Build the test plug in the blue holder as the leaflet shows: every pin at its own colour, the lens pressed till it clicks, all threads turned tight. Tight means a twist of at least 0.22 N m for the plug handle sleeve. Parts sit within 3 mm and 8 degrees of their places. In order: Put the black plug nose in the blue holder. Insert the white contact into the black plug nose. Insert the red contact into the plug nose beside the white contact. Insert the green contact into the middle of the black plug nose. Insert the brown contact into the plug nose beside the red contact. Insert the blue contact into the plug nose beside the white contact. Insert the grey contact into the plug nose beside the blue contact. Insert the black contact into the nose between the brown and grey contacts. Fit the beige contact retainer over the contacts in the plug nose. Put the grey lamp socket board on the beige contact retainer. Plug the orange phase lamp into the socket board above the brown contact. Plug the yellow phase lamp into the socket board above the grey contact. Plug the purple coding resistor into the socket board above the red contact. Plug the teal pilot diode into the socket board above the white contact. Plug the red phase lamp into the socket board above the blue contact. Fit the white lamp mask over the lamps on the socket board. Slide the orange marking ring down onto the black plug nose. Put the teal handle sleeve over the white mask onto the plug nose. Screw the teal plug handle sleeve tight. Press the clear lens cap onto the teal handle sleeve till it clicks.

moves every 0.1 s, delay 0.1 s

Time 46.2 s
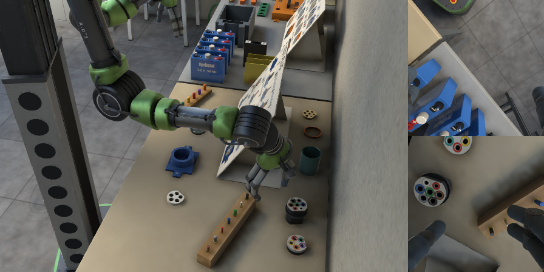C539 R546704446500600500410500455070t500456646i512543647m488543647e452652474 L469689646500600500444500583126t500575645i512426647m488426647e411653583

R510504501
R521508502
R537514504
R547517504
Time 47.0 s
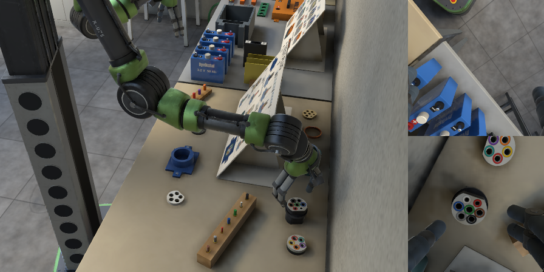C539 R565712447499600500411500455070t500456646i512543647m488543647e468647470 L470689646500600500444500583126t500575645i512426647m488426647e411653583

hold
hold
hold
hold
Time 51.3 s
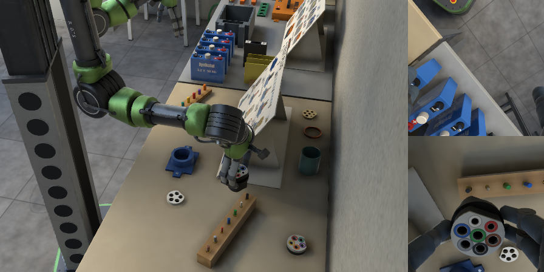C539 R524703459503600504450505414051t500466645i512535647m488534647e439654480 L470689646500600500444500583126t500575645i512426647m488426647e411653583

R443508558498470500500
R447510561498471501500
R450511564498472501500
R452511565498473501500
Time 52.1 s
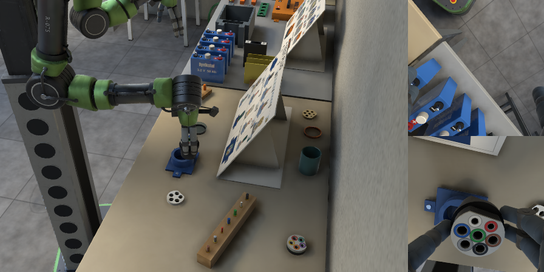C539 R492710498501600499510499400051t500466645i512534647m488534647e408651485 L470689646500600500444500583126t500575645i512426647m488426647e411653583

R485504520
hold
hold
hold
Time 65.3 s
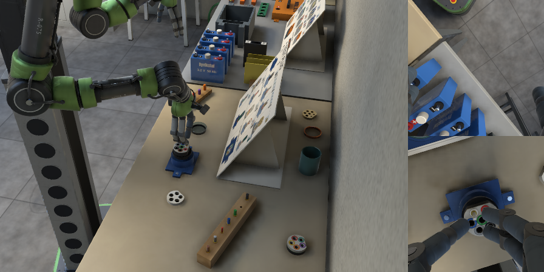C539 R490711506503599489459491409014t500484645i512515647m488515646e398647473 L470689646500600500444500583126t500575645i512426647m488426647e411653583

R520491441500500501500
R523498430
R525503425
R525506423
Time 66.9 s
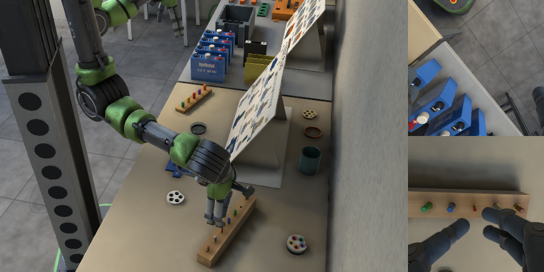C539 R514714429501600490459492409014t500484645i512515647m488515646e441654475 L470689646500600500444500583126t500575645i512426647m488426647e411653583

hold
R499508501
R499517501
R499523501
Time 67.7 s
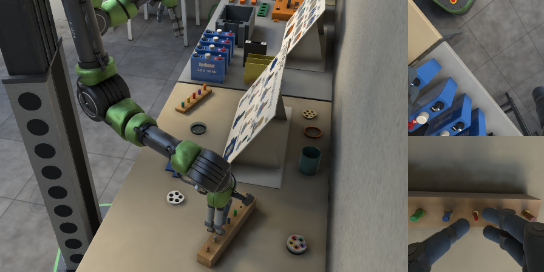C539 R514722429501600490459491409014t500484645i512515647m488515646e442654475 L470689646500600500444500583126t500575645i512426647m488426647e411653583

hold
hold
hold
Rt500505500i500494499m500496500
hold
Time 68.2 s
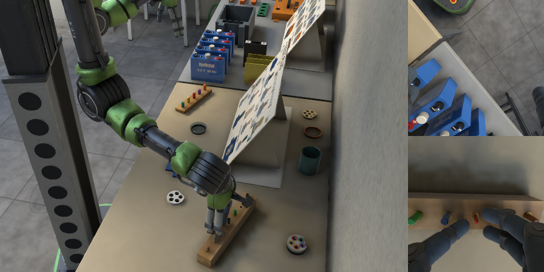C539 R514722429501599490459491409014t500484645i512515647m488515646e442654475 L470689646500600500444500583126t500575645i512426647m488426647e411653583

Ri500495500m500496500
Rt500505500i500496500m500496500
Rt500505500i500496500m500496500
Rt500505500i500495500m500496500
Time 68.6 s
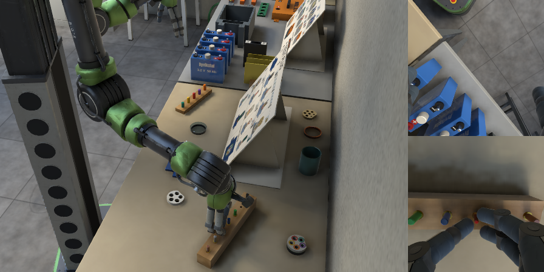C539 R514722429501599490459491409004t500489645i512509647m488511646e442654475 L470689646500600500444500583126t500575645i512426647m488426647e411653583

Rt500504500m500496500
Rt500501500i500499500m500498500
Rt500503498i500497498m500499499
Rt500506497i500494497m500497498
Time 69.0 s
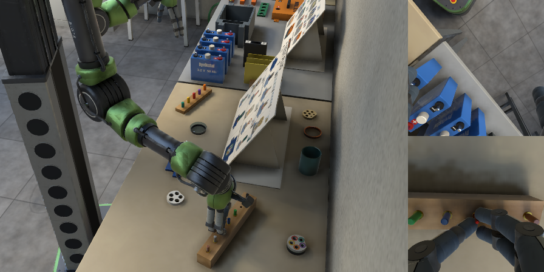C539 R514722429501599490459491409000t500493646i512508647m488506646e442654475 L470689646500600500444500583126t500575645i512426647m488426647e411653583

R499494500
R499484500
R499475501
R498469502i500494497
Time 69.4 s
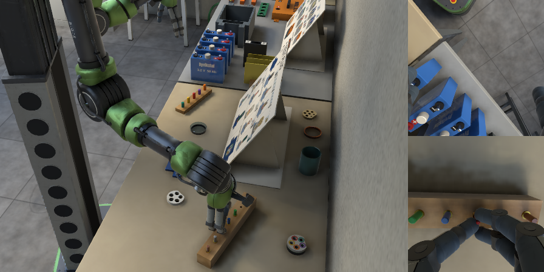C539 R514721429501599490459491409000t500494645i512507647m488505645e442654475 L470689646500600500444500583126t500575645i512426647m488426647e411653583

R494468512500498500500
R489470527500495499500
R483475544500491500500
R477480558500488500500
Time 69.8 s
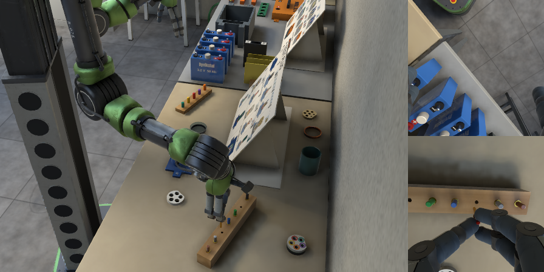C539 R513711432502599490461491408000t500494645i512507646m488505645e439654477 L470689646500600500444500583126t500575645i512426647m488426647e411653583

R474484566500486500500
R473487570501486500500
R472489571501485500500
R472491571501485500500
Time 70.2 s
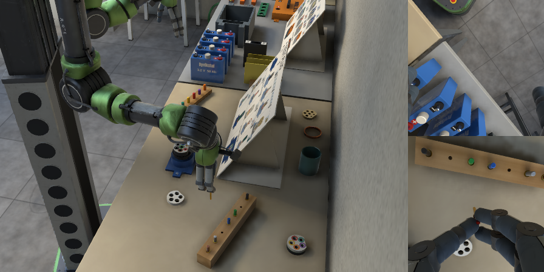C539 R506705452503599490474491404000t500494645i512507646m488505645e427654487 L470689646500600500444500583126t500575645i512426647m488426647e411653583

R472491571501485500500
R472492571501485500500
R472492570501486500500
R472492570501486500500
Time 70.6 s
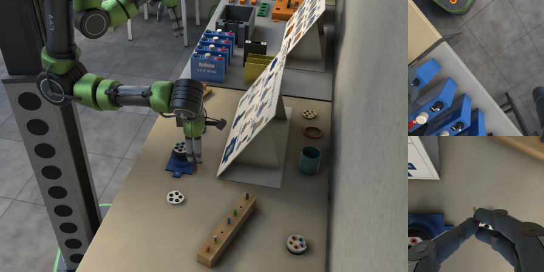C539 R498703476505599490490491401000t500494645i512507646m488505645e412652490 L470689646500600500444500583126t500575645i512426647m488426647e411653583

R475493563501487500500
R479494553501489500500
R486496537501492500500
R492498521
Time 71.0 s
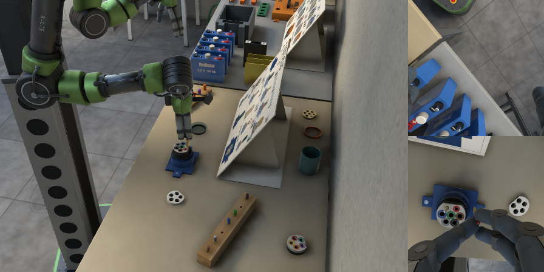C539 R490700497506599491505491401000t500494645i512507646m488505645e402649482 L470689646500600500444500583126t500575645i512426647m488426647e411653583

hold
hold
hold
hold
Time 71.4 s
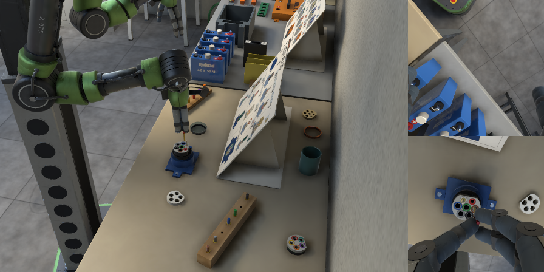C539 R488700502506599492509491401000t500494645i512507646m488505645e401649479 L470689646500600500444500583126t500575645i512426647m488426647e411653583

R500505500
R501511501499500500500
R502516501
R501519501499500501500
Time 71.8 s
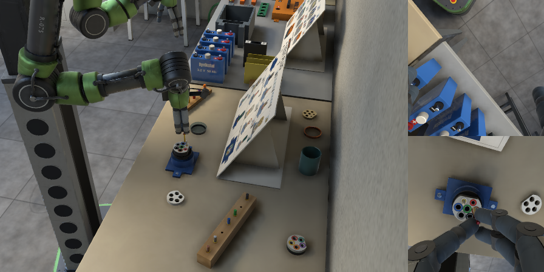C539 R488702502506599491509491401000t500494645i512507646m488505645e401649479 L470689646500600500444500583126t500575645i512426647m488426647e411653583

R500519500
R499518500
R499516500
R499515500
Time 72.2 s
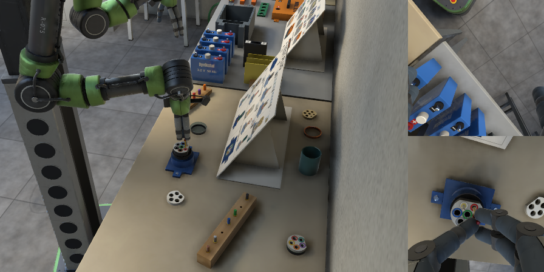C539 R488708502505599491509490401000t500494645i512507646m488505645e402649479 L470689646500600500444500583126t500575645i512426647m488426647e411653583

R499513500
R499511500
R500507500
hold
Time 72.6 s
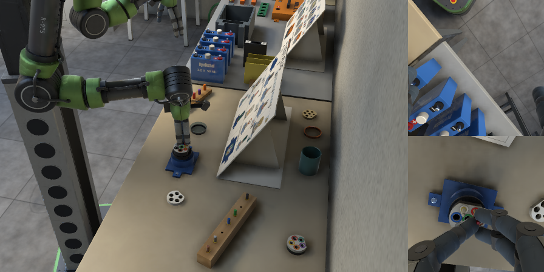C539 R488712502505599491509490401000t500494645i512507646m488505645e402649479 L470689646500600500444500583126t500575645i512426647m488426647e411653583

hold
hold
hold
Rt500502499i500497499m500499500
Rt500499500i500499500m500499500
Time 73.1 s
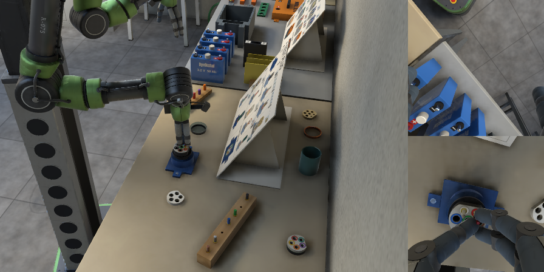C539 R488713502505599491509490401000t500494645i512507646m488505645e402649479 L470689646500600500444500583126t500575645i512426647m488426647e411653583

Rt500498500i500501500m500502500
Rt500497500i500503500m500503500
Rt500497500i500504500m500505500
Rt500492500i500507500m500507501
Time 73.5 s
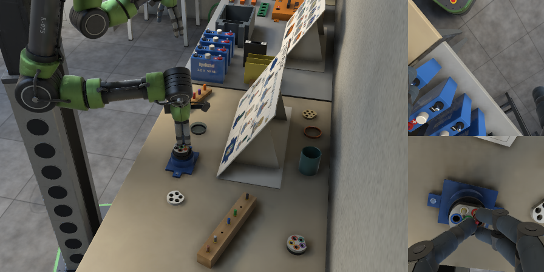C539 R489713502505599491509490401000t500492645i512509647m488506645e402649479 L470689646500600500444500583126t500575645i512426647m488426647e411653583

Ri500505500m500506501
Rm500505501
hold
hold
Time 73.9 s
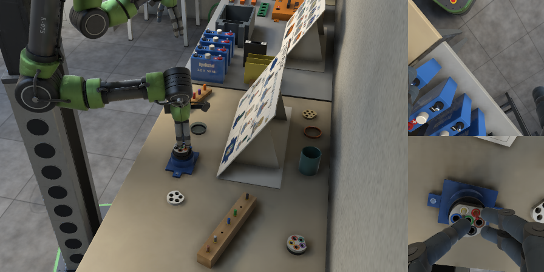C539 R489713502505599491509490401012t500485645i512514647m488513646e402649479 L470689646500600500444500583126t500575645i512426647m488426647e411653583

R500495499m500501500
R500486498
R506481488500503500500m500501500
R515483473500507500500
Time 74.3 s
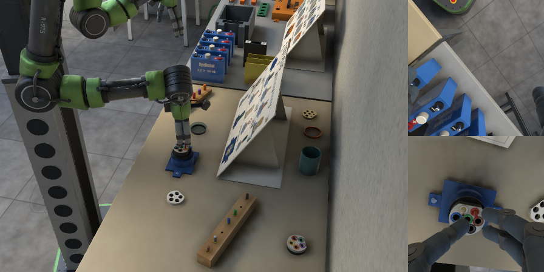C539 R489710502505599491509490401013t500484645i512515647m488514646e402649479 L470689646500600500444500583126t500575645i512426647m488426647e411653583

R526489456500511500500
R534497444500514500500
R538503436500516500500
R540507433500517499500
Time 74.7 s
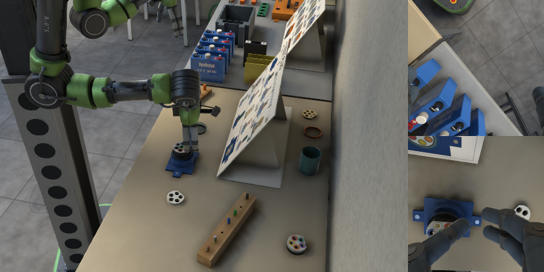C539 R497707488504600491497491400014t500484645i512515647m488515646e407651485 L470689646500600500444500583126t500575645i512426647m488426647e411653583

R540509431499517499500
R540510431499518499500
R540510431499518499500
R540510432499517499500
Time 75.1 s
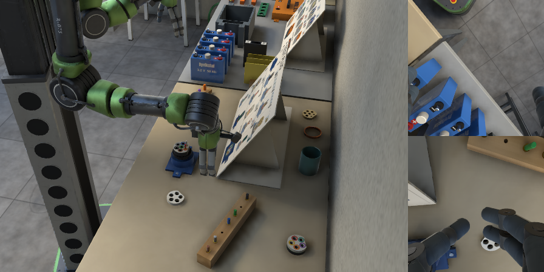C539 R510710467503600491478492403014t500484645i512515647m488515646e422654487 L470689646500600500444500583126t500575645i512426647m488426647e411653583

R536509438499515499500
R530508448499513500500
R521505464499510500500
R511502480
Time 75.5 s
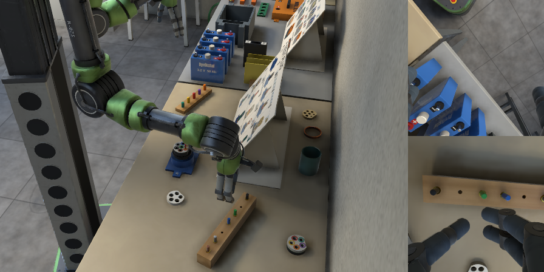C539 R521713447501600490462491408014t500484645i512515647m488515646e438654480 L470689646500600500444500583126t500575645i512426647m488426647e411653583

hold
hold
hold
R499500500
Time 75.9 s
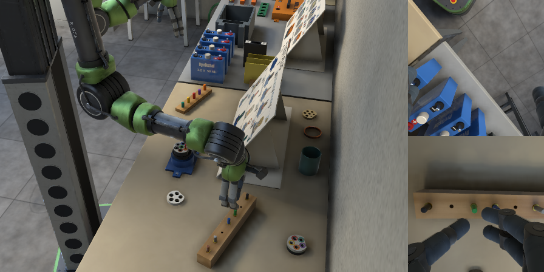C539 R523714444501599490459491409014t500484645i512515647m488515646e441654478 L470689646500600500444500583126t500575645i512426647m488426647e411653583

R499502500
R499509500
R499516500
R499522500
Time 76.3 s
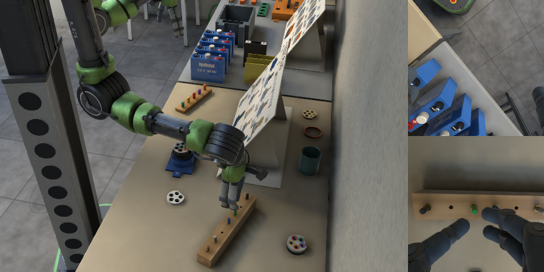C539 R523715444501599489459491409014t500484645i512515647m488515646e441654478 L470689646500600500444500583126t500575645i512426647m488426647e411653583

R499522500
R499516500
hold
R499503500
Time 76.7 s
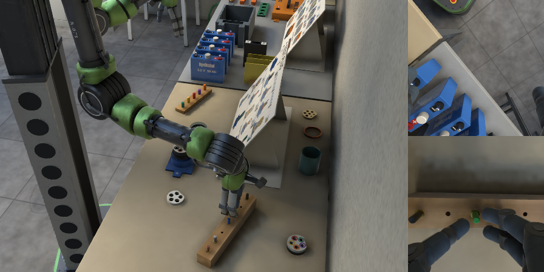C539 R523722444501599489459491409014t500484645i512515647m488515646e442654477 L470689646500600500444500583126t500575645i512426647m488426647e411653583

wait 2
Rt500503500i500496500m500497500
Rt500504500i500495500m500496500
Ri500495500m500496500
Rt500504500i500494499m500496500
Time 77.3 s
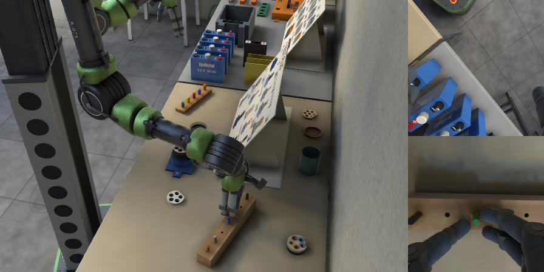C539 R523722444501599489459491409009t500486645i512512647m488513646e442654477 L470689646500600500444500583126t500575645i512426647m488426647e411653583

Rt500504500i500495499m500496500
Rt500504500i500495500m500496500
Rt500499500i500501500m500496500
Rm500496500
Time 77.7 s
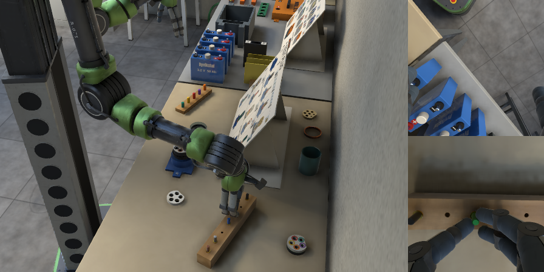C539 R523722444501599489459491409002t500490646i512509647m488509646e442654477 L470689646500600500444500583126t500575645i512426647m488426647e411653583

Rt500504498i500496498m500499499
Rt500508497i500493497m500498498
R499498500i500493498
R499490500
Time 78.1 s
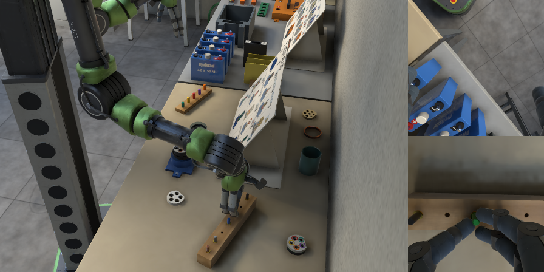C539 R523722444501599489459491409000t500491645i512509647m488505645e442654477 L470689646500600500444500583126t500575645i512426647m488426647e411653583

R499481500t500504499m500499500
R498472501i500492497
R497468504
R490468515501501500500
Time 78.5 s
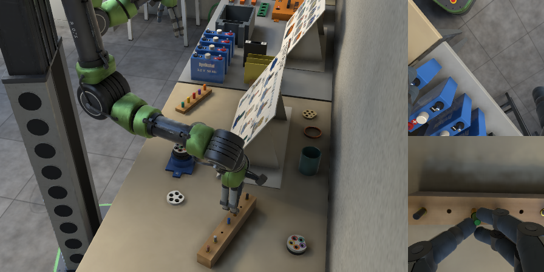C539 R523718444501599489459491409000t500492645i512509647m488504645e441654478 L470689646500600500444500583126t500575645i512426647m488426647e411653583

R482470528501502500500
R472474543501503500500
R466478553500504500500
R462481559500505500500
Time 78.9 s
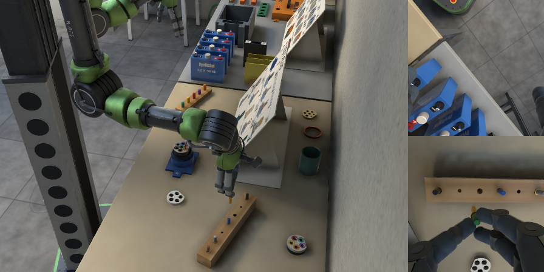C539 R519708451501599490457491410000t500491645i512508647m488504645e435655482 L470689646500600500444500583126t500575645i512426647m488426647e411653583

R461483560500505500500
R461485561500505500500
R461487561501505500500
R461489561501505500500
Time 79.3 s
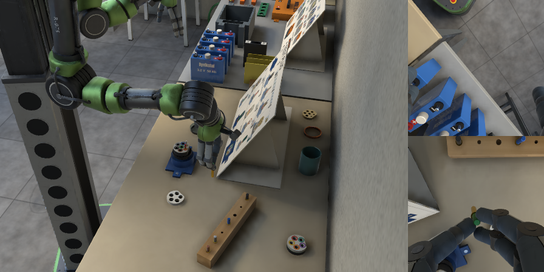C539 R507702470500599489452491413000t500491645i512508647m488504645e417653488 L470689646500600500444500583126t500575645i512426647m488426647e411653583

R461491561501505500500
R461493560501505499500
R462496559501504499500
R467500550501504499500
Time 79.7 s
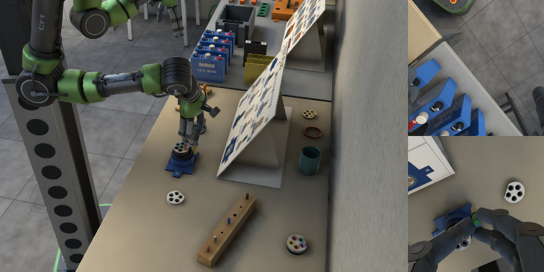C539 R495699490500599489447491416000t500491645i512508647m488504645e400649484 L470689646500600500444500583126t500575645i512426647m488426647e411653583

R475502539501503500500
R485503524
hold
R497500505
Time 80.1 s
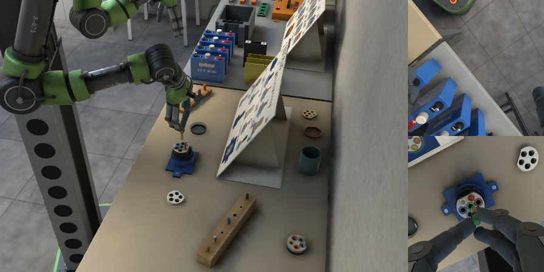C539 R486700504500599489444491418000t500491645i512508647m488504645e394645471 L470689646500600500444500583126t500575645i512426647m488426647e411653583

R499500502501500500500
hold
R499500500
R499503499
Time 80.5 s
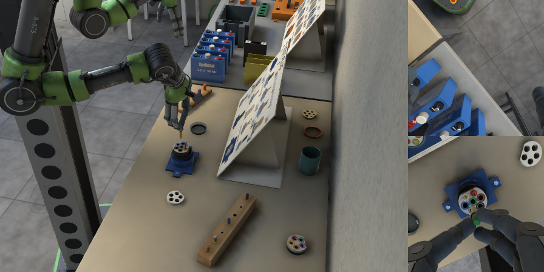C539 R486700506500599490444492418000t500491645i512508647m488504645e394645470 L470689646500600500444500583126t500575645i512426647m488426647e411653583

R500508499499500500500
R500513499
R500517500498500499500
R500519500
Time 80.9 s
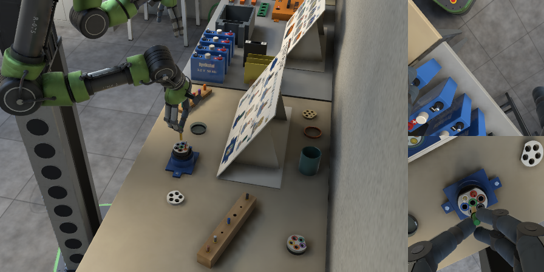C539 R486702506500599489444491418000t500491645i512508647m488504645e394645470 L470689646500600500444500583126t500575645i512426647m488426647e411653583

R500519500
R500518499
R499518499
R499517500
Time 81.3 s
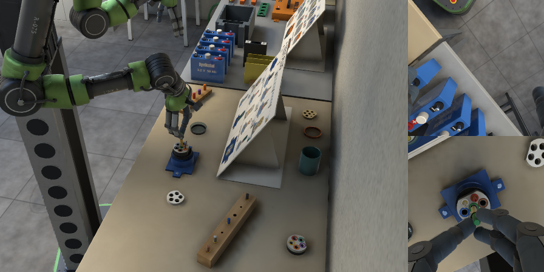C539 R486708506500599488444490418000t500491645i512508647m488504645e394645469 L470689646500600500444500583126t500575645i512426647m488426647e411653583

R499515500
R500510500
R500506500
hold
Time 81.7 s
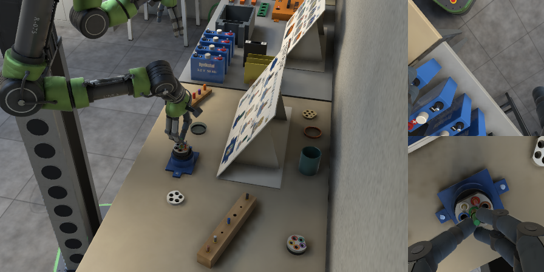C539 R486713506501599488444490418000t500491645i512508647m488504645e395645470 L470689646500600500444500583126t500575645i512426647m488426647e411653583

hold
hold
Rt500503499i500494498
Rt500501500i500498499
Rt500499500i500501500m500501500
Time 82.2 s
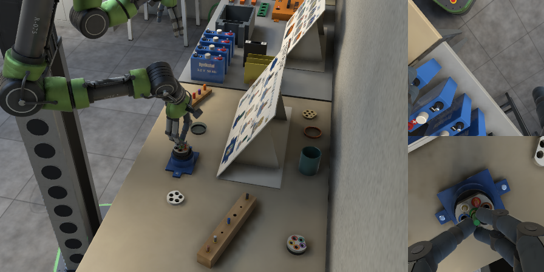C539 R486714506501599488444491418000t500491645i512508647m488504645e395646470 L470689646500600500444500583126t500575645i512426647m488426647e411653583

Rt500498500i500502500m500503500
Rt500497500i500503500m500504500
Rt500496500i500504500m500505501
Rt500495500i500505500m500507501
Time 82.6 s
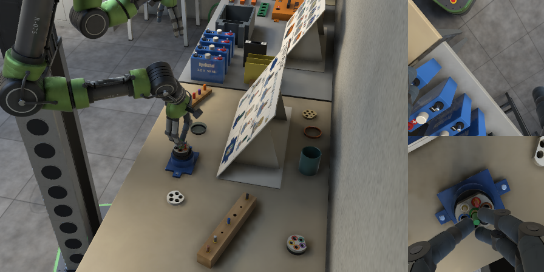C539 R486714506501599488444491418002t500489645i512511647m488506645e395646470 L470689646500600500444500583126t500575645i512426647m488426647e411653583

Rm500507501
Ri500502499
Rm500503501
R499498499m500502501
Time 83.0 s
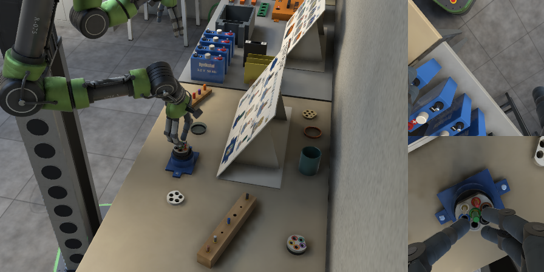C539 R486714506501599488444491418013t500484645i512515647m488513646e395646470 L470689646500600500444500583126t500575645i512426647m488426647e411653583

R500490498
R502482494500500501500
R509481479500498502500
R516484462500497503500
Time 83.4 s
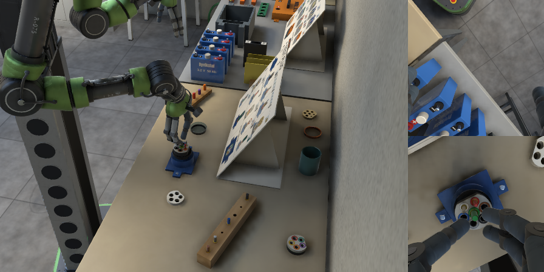C539 R486711505500599488444490418014t500484645i512515646m488515647e394645470 L470689646500600500444500583126t500575645i512426647m488426647e411653583

R522491446500496504500
R525496435500495504500
R526500429499495504500
R524503425499495502500
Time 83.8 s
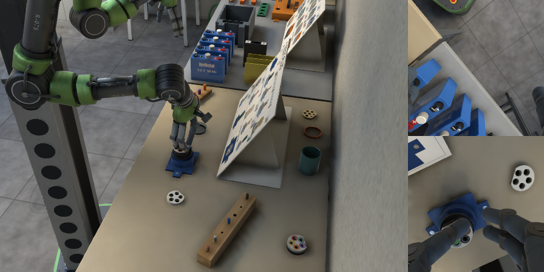C539 R492708490497599489447489416014t500484645i512515646m488515647e398648484 L470689646500600500444500583126t500575645i512426647m488426647e411653583

R520505423500495501500
R516506422500495500500
R513506421500496499500
R510507421500496498500
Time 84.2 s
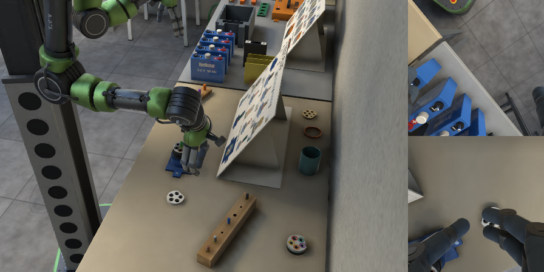C539 R499709466496599489452488413014t500484645i512515646m488515647e414652491 L470689646500600500444500583126t500575645i512426647m488426647e411653583

R509507421500497498500
R508507422500497498500
R508507422500497498500
R507507425500497498500
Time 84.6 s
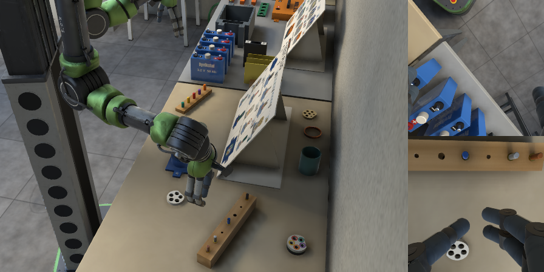C539 R503711441499599490456490411014t500484645i512515646m488515647e429654486 L470689646500600500444500583126t500575645i512426647m488426647e411653583

R505506435500497499500
R503504449
R502502468
R500500484
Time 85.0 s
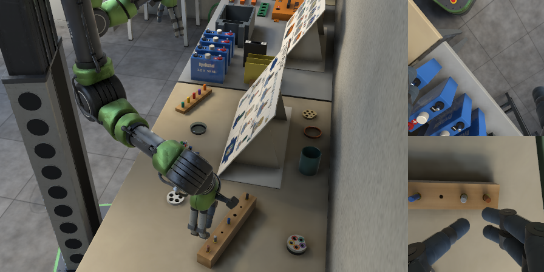C539 R505714419501600491458492409014t500484645i512515646m488515647e441654474 L470689646500600500444500583126t500575645i512426647m488426647e411653583

hold
hold
hold
hold
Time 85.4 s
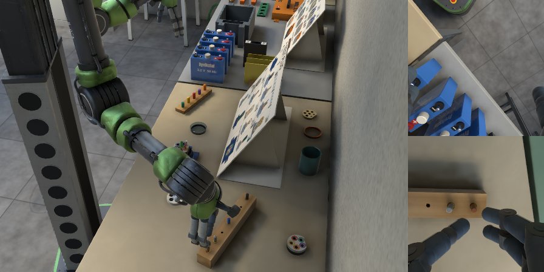C539 R505714415501600490459491409014t500484645i512515646m488515647e443653471 L470689646500600500444500583126t500575645i512426647m488426647e411653583

R500509500500500499500
R500517500
R499523501
R499523501
